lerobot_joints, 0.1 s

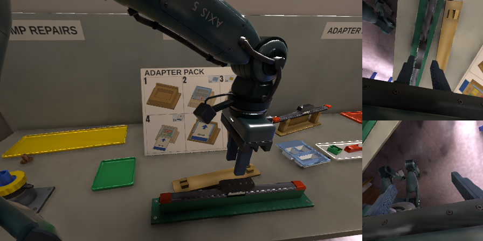R joints 10 132 22 115 -38 97 -147, 285 -304 260, 0 0 -100, 0 -100 0, 110. L joints 153 4 -138 101 -23 62 169, 392 34 140, 0 -1 -100, 86 51 0, 33. Torso joints 249. Base. Head 24 29. Camera 112 37 383, 80 36 -49, 41 -91 0
{"right_j1.pos": 10.2, "right_j2.pos": 131.8, "right_j3.pos": 22.2, "right_j4.pos": 115.0, "right_j5.pos": -38.1, "right_j6.pos": 97.0, "right_j7.pos": -146.8, "right_grip.pos": 100, "left_j1.pos": 152.6, "left_j2.pos": 4.1, "left_j3.pos": -138.0, "left_j4.pos": 101.4, "left_j5.pos": -23.4, "left_j6.pos": 61.6, "left_j7.pos": 169.4, "left_grip.pos": 30, "t1.pos": 248.9, "forward.pos": 0.0, "left.pos": 0.0, "turn_left.pos": 0.0, "pan.pos": 24.1, "tilt.pos": 29.1}

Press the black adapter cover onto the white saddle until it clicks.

{"right_j1.pos": 10.2, "right_j2.pos": 131.8, "right_j3.pos": 22.1, "right_j4.pos": 115.1, "right_j5.pos": -38.2, "right_j6.pos": 96.9, "right_j7.pos": -146.7, "right_grip.pos": 100, "left_j1.pos": 157.5, "left_j2.pos": 10.6, "left_j3.pos": -139.6, "left_j4.pos": 105.7, "left_j5.pos": -24.1, "left_j6.pos": 64.9, "left_j7.pos": 167.1, "left_grip.pos": 30, "t1.pos": 249.1, "forward.pos": 0.1, "left.pos": -0.1, "turn_left.pos": 0.0, "pan.pos": 24.1, "tilt.pos": 29.1}
